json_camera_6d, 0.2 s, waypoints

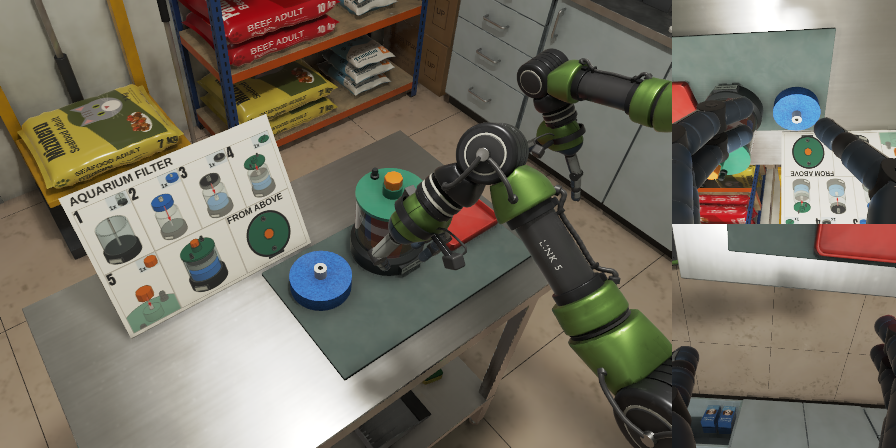R 445 -99 1207, 0 67 74, -72 -52 46, 126, tips 0 -75 146, 12 74 147, -12 74 147. L 102 48 853, -11 49 87, -89 34 -30, 45, tips 0 31 145, 12 -31 147, -12 -31 147. Base. Camera 966, 0 -67 -74
{"right": {"position": [0.445, -0.099, 1.207], "rotation": [-0.695, 0.536, -0.479, -0.719, -0.517, 0.465], "gripper": 0.126, "thumb": [0.000, -0.075, 0.146], "index": [0.012, 0.074, 0.147], "middle": [-0.012, 0.074, 0.147]}, "left": {"position": [0.102, 0.048, 0.853], "rotation": [0.442, 0.804, -0.399, -0.891, 0.339, -0.303], "gripper": 0.045, "thumb": [0.000, 0.031, 0.145], "index": [0.012, -0.031, 0.147], "middle": [-0.012, -0.031, 0.147]}, "base": [0.000, 0.000, 0.000]}

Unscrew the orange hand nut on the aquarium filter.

{"right": {"position": [0.446, -0.102, 1.216], "rotation": [-0.696, 0.531, -0.484, -0.718, -0.516, 0.468], "gripper": 0.126, "thumb": [0.000, -0.075, 0.146], "index": [0.012, 0.074, 0.147], "middle": [-0.012, 0.074, 0.147]}, "left": {"position": [0.104, 0.042, 0.860], "rotation": [0.441, 0.801, -0.406, -0.891, 0.334, -0.308], "gripper": 0.046, "thumb": [0.000, 0.032, 0.145], "index": [0.012, -0.031, 0.147], "middle": [-0.012, -0.031, 0.147]}, "base": [0.029, -0.042, -0.035]}
